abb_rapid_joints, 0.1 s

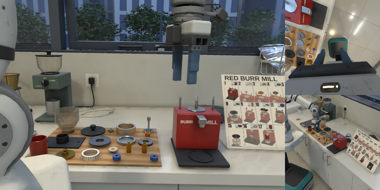R joints -15 1 117 0 61 15, 436 100 1098, 0 0 -100, 0 -100 0, 49. Torso joints 496. Base. Camera 153 -308 1158, 39 90 -21, 92 -39 2
MoveAbsJ [-15.0,1.3,117.4,-0.2,61.3,14.8], vmax, fine, tool0;
g_MoveTo 49.1;
Set_torso [495.8];
Set_base [0.0,0.0,0.0];

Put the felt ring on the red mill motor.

MoveAbsJ [-20.7,4.1,120.6,-0.3,55.3,20.0], vmax, fine, tool0;
g_MoveTo 43.1;
Set_base [-0.2,0.0,0.0];
